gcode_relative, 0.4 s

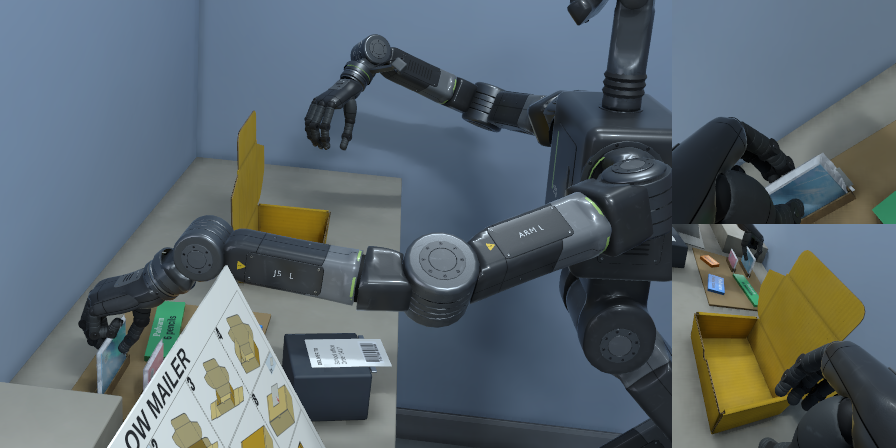R 491 -317 1023, -1 24 -97, 66 73 17, 39, tips 15 20 125, 21 74 125, 4 74 125, -12 75 121, -28 77 109. L 744 341 889, 16 -8 -98, -99 1 -16, 11, tips 15 -33 124, 24 -59 126, 6 -60 125, -10 -40 66, -21 -39 60. Base. Camera 404 1346 1502, 4 -93 -37, -99 -7 8

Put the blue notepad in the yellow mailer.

T1 G91 G1 X0.0 Y0.0 Z0.0 A0.0 B0.0 C0.0 S39.6
T2 G91 G1 X0.0 Y0.0 Z0.0 A0.0 B0.0 C0.0 S1.0
T2 M100 (thumb) -0.9 0.2 0.2
T2 M100 (index) 0.3 1.3 0.5
T2 M100 (middle) 0.0 6.0 0.1
